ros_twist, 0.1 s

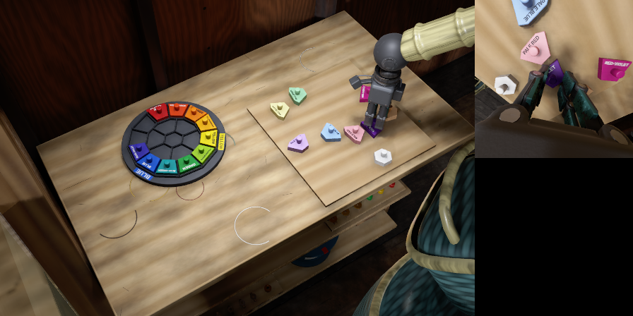R 564 -453 58, 0 0 -100, 46 -89 0, 28. Base. Camera 37 392 1188, 47 -34 -81, -63 -78 -4

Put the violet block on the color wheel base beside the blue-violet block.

twist: {linear: {x: 0.000, y: 0.000, z: -0.030}, angular: {x: 0.00, y: 0.00, z: 0.00}}
gripper: {position: 0.028}
cmd_vel: {linear: {x: 0.000, y: 0.000}, angular: {z: 0.00}}
